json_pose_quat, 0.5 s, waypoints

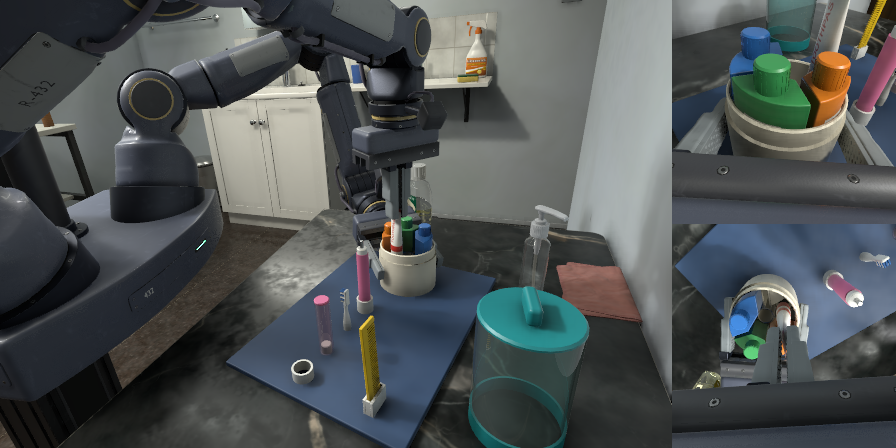R 497 73 145, 0 1 -100, -81 -59 0, 5. L 513 92 42, 42 -87 -26, -90 -43 0, 89. Base. Camera 526 -466 365, -20 89 -41, 98 18 -8
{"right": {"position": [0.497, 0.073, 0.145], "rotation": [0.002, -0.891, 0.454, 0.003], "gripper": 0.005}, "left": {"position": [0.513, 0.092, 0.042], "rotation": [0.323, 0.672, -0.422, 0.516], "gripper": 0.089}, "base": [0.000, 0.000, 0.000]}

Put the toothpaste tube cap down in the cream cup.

{"right": {"position": [0.498, 0.073, 0.124], "rotation": [0.001, -0.891, 0.454, 0.003]}, "left": {"position": [0.513, 0.092, 0.043], "rotation": [0.324, 0.672, -0.422, 0.516], "gripper": 0.081}}
